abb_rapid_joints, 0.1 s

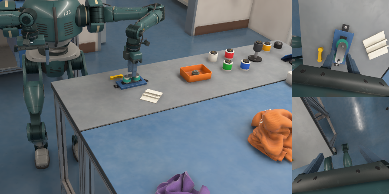R joints 112 38 -90 109 -69 97 -108, 397 -127 163, 0 0 -100, 0 -100 0, 110. L joints 112 72 -108 116 97 -90 -37, 391 328 68, 0 0 -100, 99 17 0, 37. Torso joints 258. Base. Camera 1921 -154 954, -79 29 -54, 30 95 7
T_ROB_R: MoveAbsJ [112.1,38.1,-90.5,109.1,-69.2,96.6,-107.9], vmax, fine, tool0;
T_ROB_R: g_MoveTo 110.0;
T_ROB_L: MoveAbsJ [112.5,71.9,-107.7,116.0,97.5,-90.4,-37.4], vmax, fine, tool0;
T_ROB_L: g_MoveTo 36.9;
Set_torso [258.4];
Set_base [0.0,0.0,0.0];

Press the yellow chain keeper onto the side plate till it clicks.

T_ROB_L: MoveAbsJ [114.5,72.0,-105.7,118.6,99.9,-93.2,-34.4], vmax, fine, tool0;
Set_base [0.1,0.0,0.0];
